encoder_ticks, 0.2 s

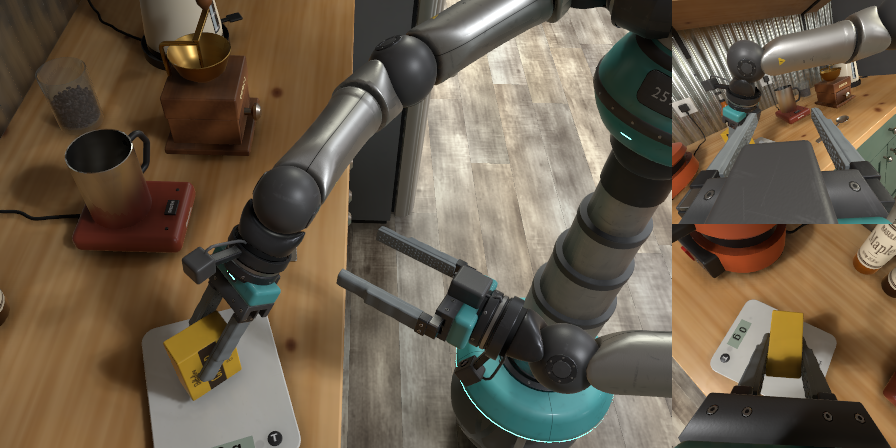R joints 69 20 -56 50 -141 64 30, 683 -191 94, 60 -6 -80, -9 -100 2, 35. L joints 76 31 -102 86 -142 -27 -154, 488 -112 187, 25 -97 2, -95 -25 -20, 80. Torso joints 323. Camera 792 160 732, -44 -47 -77, -73 68 0
2833,2274,1409,2613,449,2771,2393,35,2910,2404,885,3026,435,1738,295,80,323

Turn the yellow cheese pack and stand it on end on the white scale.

2830,2273,1408,2610,449,2765,2391,30,2910,2403,885,3025,435,1737,295,80,323
